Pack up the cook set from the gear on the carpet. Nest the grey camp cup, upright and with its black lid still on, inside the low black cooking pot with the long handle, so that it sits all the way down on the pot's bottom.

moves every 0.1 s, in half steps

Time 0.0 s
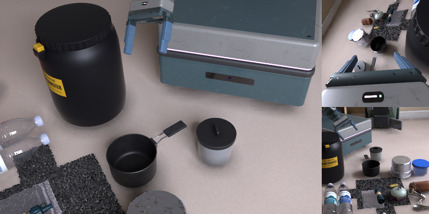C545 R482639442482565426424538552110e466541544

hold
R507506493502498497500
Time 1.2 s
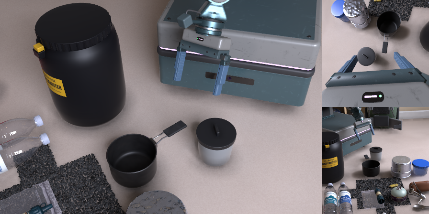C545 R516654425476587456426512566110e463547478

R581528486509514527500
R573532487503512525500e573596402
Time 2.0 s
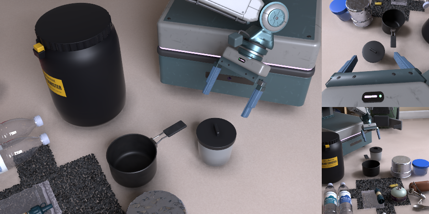C545 R531665421456578456429500571110e482573455

hold
hold
R499502497
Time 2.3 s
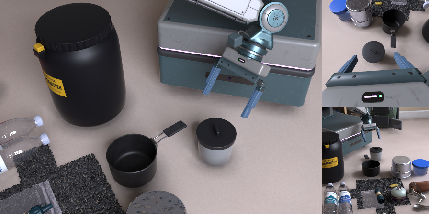C545 R531665421456578456429500571110e482573455

R499514487
R497530479
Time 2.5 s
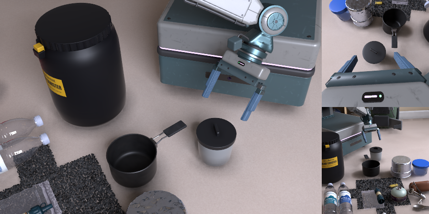C545 R530667419456578456429500571110e482573454

R490544475500496500500
R482552472
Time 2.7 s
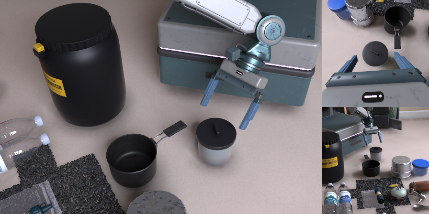C545 R529672416456578455428500570110e484575454

R481550474501498498500
R483542479
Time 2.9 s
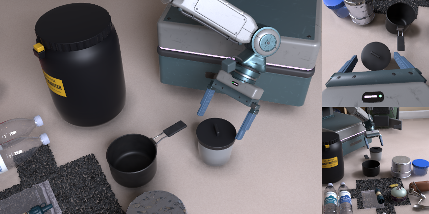C545 R527678413457578456428500570110e484577454

R485532486
R490524489
